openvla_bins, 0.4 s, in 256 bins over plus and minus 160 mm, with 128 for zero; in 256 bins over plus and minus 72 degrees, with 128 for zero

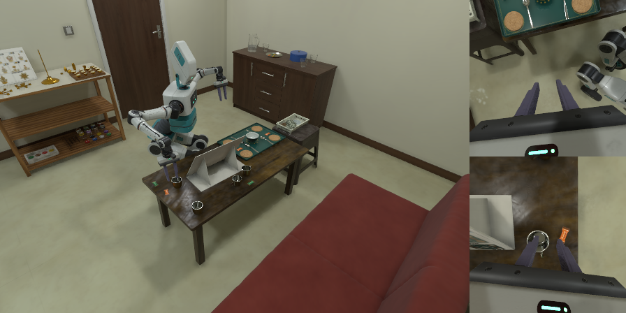R -408 138 1738, 6 87 50, -85 31 -43, 48. L -106 -535 2461, 14 90 41, -78 36 -51, 45. Base. Camera 1245, 2 -81 -59

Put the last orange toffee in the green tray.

101 162 106 128 140 137 95 128 128 128 128 128 128 89 128 128 128
